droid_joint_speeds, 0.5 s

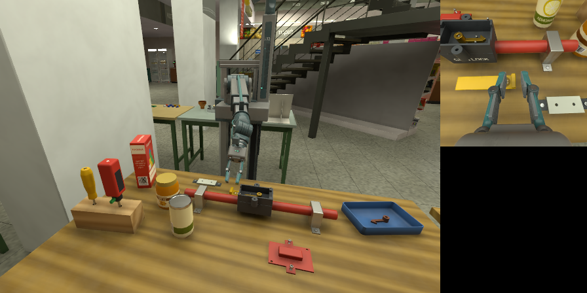R joints -12 77 68 71 -23 -29 -154, 798 118 63, 78 -3 -63, 0 -100 4, 27. Torso joints 700. Base. Camera 1471 239 485, -89 -23 -39, -24 97 0

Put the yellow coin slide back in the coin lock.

[0.00, -0.02, 0.005, 0.005, -0.01, 0.02, 0.01, 0.72, 0.000, 0.000, 0.000, 0.000]
